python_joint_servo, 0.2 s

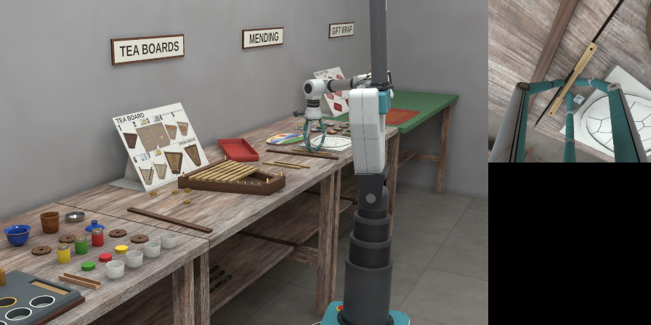R joints 66 91 -73 59 -84 80 -115, 384 -757 18, -1 0 -100, -13 -99 0, 27, tips 0 -19 200, 17 10 199, -17 10 200. Torso joints 285. Base. Camera -212 1920 687, 32 -91 -26, -94 -33 1
arm.servo_j([1.154, 1.596, -1.266, 1.031, -1.466, 1.402, -2.013])
arm.gripper.move(0.027)
arm.move_thumb(0.000, -0.019, 0.200)
arm.move_index(0.017, 0.010, 0.199)
arm.move_middle(-0.017, 0.010, 0.200)
torso.move(0.285)
base.move(0.000, 0.000, 0.000)

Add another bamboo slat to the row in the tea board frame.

arm.servo_j([1.148, 1.595, -1.271, 1.030, -1.460, 1.392, -2.013])
arm.move_thumb(0.000, -0.020, 0.200)
arm.move_index(0.017, 0.011, 0.199)
